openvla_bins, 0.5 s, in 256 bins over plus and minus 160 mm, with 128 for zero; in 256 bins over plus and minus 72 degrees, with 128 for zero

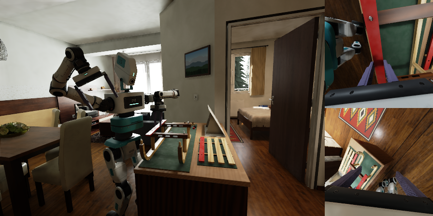R -300 -32 760, 45 87 22, -87 48 -12, 128. L -38 141 1253, -2 100 -9, 96 -1 -27, 35. Base. Camera 504, -5 -99 -14

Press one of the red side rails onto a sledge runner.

128 128 128 128 128 128 255 128 130 128 128 128 128 96 128 128 128
